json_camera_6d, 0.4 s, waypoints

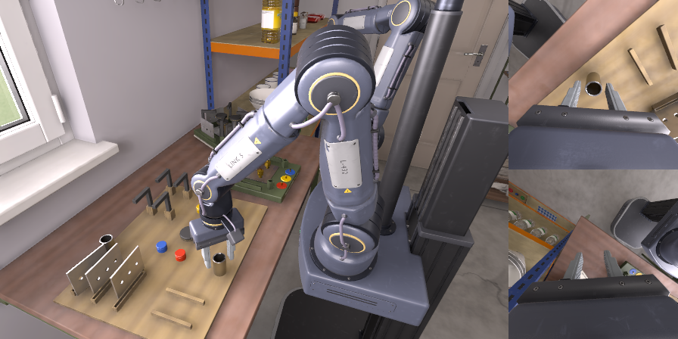R 295 -315 1177, -2 84 54, 29 52 -80, 40. L -83 209 720, -2 84 54, -90 23 -38, 47. Base. Camera 1482, 2 -84 -54
{"right": {"position": [0.295, -0.315, 1.177], "rotation": [0.957, -0.143, 0.254, 0.291, 0.521, -0.803], "gripper": 0.040}, "left": {"position": [-0.083, 0.209, 0.720], "rotation": [0.445, 0.493, -0.747, -0.895, 0.229, -0.382], "gripper": 0.047}, "base": [0.000, 0.000, 0.000]}

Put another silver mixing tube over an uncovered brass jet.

{"right": {"position": [0.295, -0.314, 1.177], "rotation": [0.957, -0.143, 0.254, 0.291, 0.520, -0.803], "gripper": 0.040}, "left": {"position": [-0.083, 0.217, 0.724], "rotation": [0.445, 0.494, -0.747, -0.895, 0.228, -0.383], "gripper": 0.047}, "base": [0.000, 0.000, 0.000]}
